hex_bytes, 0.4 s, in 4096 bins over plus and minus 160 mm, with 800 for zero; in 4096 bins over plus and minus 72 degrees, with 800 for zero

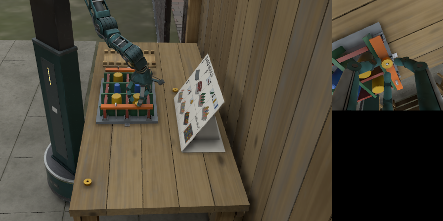R -86 938 1394, -15 98 -14, -72 -20 -66, 37, tips 0 -27 153, 23 13 152, -23 13 152. Base. Camera 1054, 3 58 82, 100 -5 0

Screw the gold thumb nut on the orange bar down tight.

8047E9868800800800BF0800800800800800800800800800800800800
